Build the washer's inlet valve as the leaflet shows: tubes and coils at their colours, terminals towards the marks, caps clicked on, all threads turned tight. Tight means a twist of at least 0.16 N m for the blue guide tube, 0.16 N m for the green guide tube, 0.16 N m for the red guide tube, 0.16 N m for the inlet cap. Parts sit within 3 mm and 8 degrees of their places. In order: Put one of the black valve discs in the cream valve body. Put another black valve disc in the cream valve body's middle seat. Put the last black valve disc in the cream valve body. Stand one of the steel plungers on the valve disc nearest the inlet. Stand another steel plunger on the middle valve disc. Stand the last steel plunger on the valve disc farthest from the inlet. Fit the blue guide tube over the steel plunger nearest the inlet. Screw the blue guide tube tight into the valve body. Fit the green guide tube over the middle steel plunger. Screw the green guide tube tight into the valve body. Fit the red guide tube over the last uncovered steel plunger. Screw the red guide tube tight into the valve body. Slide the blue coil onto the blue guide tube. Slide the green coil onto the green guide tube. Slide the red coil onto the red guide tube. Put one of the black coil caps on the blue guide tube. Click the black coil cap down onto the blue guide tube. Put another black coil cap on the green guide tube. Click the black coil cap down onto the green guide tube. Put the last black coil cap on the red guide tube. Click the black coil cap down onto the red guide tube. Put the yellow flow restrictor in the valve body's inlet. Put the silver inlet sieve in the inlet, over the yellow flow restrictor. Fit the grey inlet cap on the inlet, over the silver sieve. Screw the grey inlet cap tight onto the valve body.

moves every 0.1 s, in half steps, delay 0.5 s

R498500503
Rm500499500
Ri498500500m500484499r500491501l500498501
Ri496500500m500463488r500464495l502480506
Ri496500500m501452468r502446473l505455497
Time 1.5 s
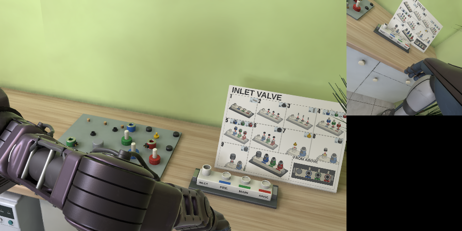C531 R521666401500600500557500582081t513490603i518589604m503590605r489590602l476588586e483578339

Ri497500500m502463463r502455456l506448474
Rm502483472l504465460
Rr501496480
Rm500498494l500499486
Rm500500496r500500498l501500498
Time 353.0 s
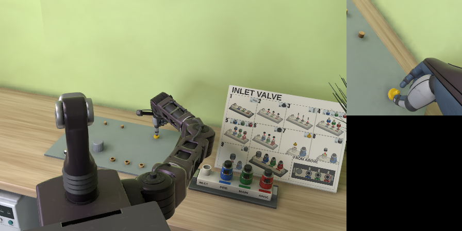C531 R491710576500600500497500600008t513525604i513554606m505537562r492534555l482533550e523663493

hold
R499498494
hold
R501498496
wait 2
R498498499t500504500i500494500
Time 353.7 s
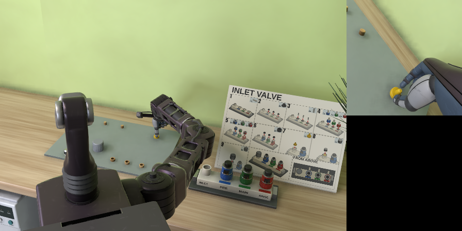C531 R491712576500600500497500600008t513525604i513554606m505537562r492534555l482533550e523664493

R497498500t500505500
Ri501493500
R497498498500502500500t500504500i501493499
Rt500504500i501493499
Rt500502500i500496499
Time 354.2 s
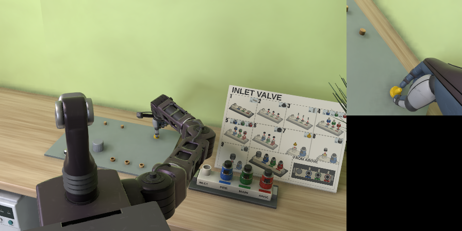C531 R491712576500600500497500600008t513525604i513554606m505537562r492534555l482533550e524664492

Rt500504498i501495498m500500498r500500499l500500499
R500498497500502500500m500500497r500500498l500500498
R501484496
R503466492m500500497r500500498l500500498
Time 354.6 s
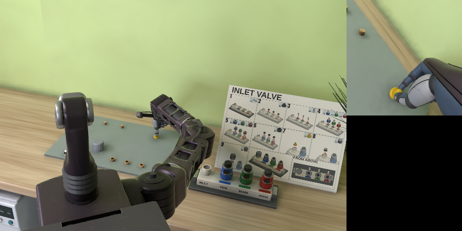C531 R491712576500600500498500600001t513529604i514547606m505537562r492534555l482533550e523664493

R514452478500502500500
R528446458
R544444436500504500500t501505499i500496499r500501498l500500499
R556450420500506500500
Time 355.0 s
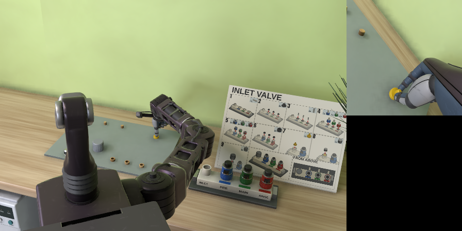C531 R491712576500600500499500600000t513529604i514546606m505537561r492534554l482533549e523664493

R561456409500506500500
R564464405498504499500
R565470404497504500500
R566474402497506500500
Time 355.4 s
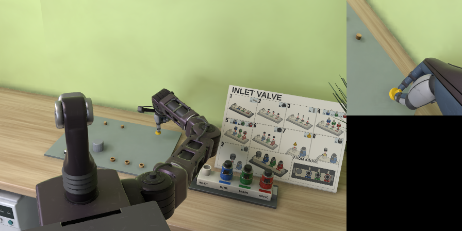C531 R493703572500600500500500600000t513529604i514546605m505537558r492534552l482533547e529661490

R566480402
R566484402498504499500
R568488403497506500500
R564492405499506502500
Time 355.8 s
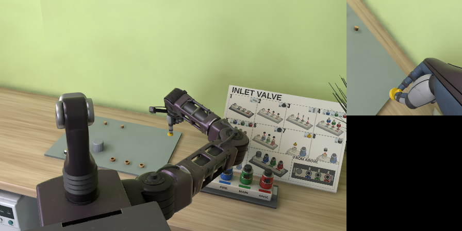C531 R506694555500600501504499600000t513530604i513546606m505537558r492534551l482533546e547658478

R558498414499504502500e537488398
R549506426498504499500
R535518449
R521526468
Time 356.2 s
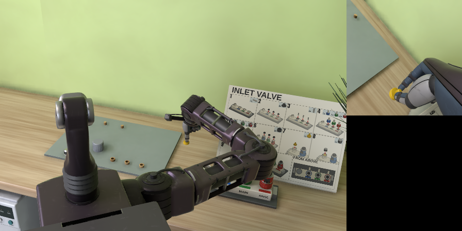C531 R520690535500600501507499600000t513530604i513546606m505537558r492534551l482533546e561654459

R508526486
R502520497
R500514500
R498510499
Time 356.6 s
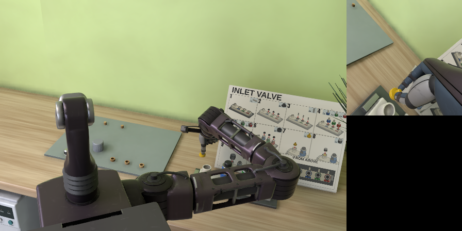C531 R532690517500600501511499599000t513530604i513546606m505537558r492534551l482533546e569652438

hold
hold
hold
hold
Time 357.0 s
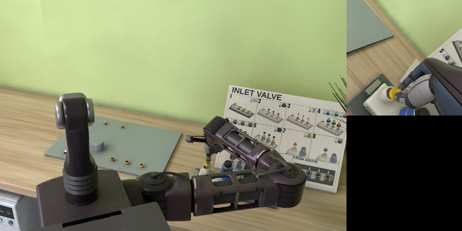C531 R535695513500600500511500599000t513530604i513546606m505537558r492534551l482533546e570651433

hold
R498500503
hold
R496500502
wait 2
R496500502
